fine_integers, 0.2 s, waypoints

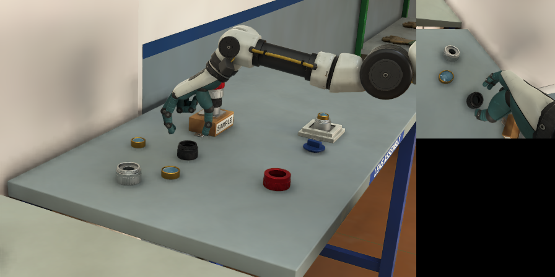R 703 -106 68, 0 0 -100, 95 31 0, 59, tips 15 10 124, 24 84 125, 6 84 125, -10 40 66, -21 39 60. Base. Camera 88 1105 575, 39 -84 -36, -90 -44 4
70259,-10554,6791,-18457,-25383,2,5938,1498,971,12443,2358,8390,12544,626,8429,12521,-977,4014,6638,-2104,3905,5997,0,0,0

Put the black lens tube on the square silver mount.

70311,-10520,5605,-18505,-25330,30,5872,1510,942,12442,2353,8391,12543,624,8446,12524,-986,3988,6521,-2093,3867,5923,8,-9,-1
